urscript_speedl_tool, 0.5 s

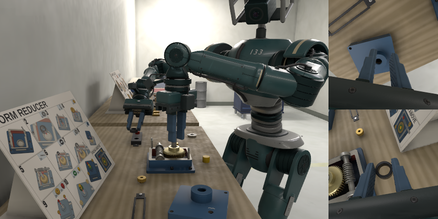R -112 270 1018, -13 64 -76, -99 0 16, 29. L 33 212 709, -1 100 1, 68 0 73, 23. Base. Camera 392, 0 20 98, 100 -1 0

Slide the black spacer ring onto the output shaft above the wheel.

speedl(in_tool([0.037, -0.202, -0.049, 0.26, 0.00, -0.23]), a=5) # right
rq_move(254) # right
speedl(in_tool([0.000, 0.000, 0.000, 0.00, 0.00, 0.00]), a=5) # left
rq_move(201) # left
set_base([0.000, 0.000, 0.000])
